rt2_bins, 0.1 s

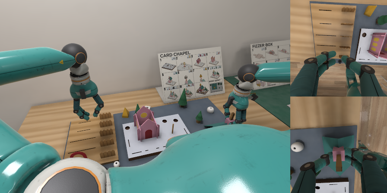R 362 -333 911, 0 1 -100, -100 1 0, 23, tips 0 -20 145, 12 20 146, -12 20 147. L 435 260 1021, 0 1 -100, 0 -100 -1, 13, tips 0 15 146, 12 -14 147, -12 -14 147. Base. Camera -69 156 1429, 80 -18 -58, -24 -97 -3

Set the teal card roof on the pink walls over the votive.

0 126 136 137 128 128 121 240 128 128 128 128 128 128 128 128 128 128 128 128 128 128 128 229 128 128 128 128 128 128 128 128 128 128 128 128
